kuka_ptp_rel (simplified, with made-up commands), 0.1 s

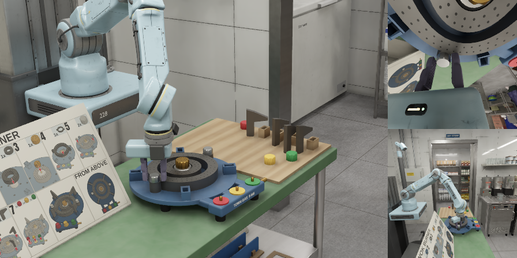R joints 14 57 -19 87 12 47 1, 589 -250 77, 0 0 -100, 84 54 0, 33. Torso joints 539. Base. Camera 1540 -1277 746, -59 72 -37, 78 62 -4

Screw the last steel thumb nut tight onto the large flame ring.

PTP_REL {A1 1.73, A2 -0.70, A3 2.96, A4 0.89, A5 -3.14, A6 -1.46, A7 -7.94}
GRIP(32.0)
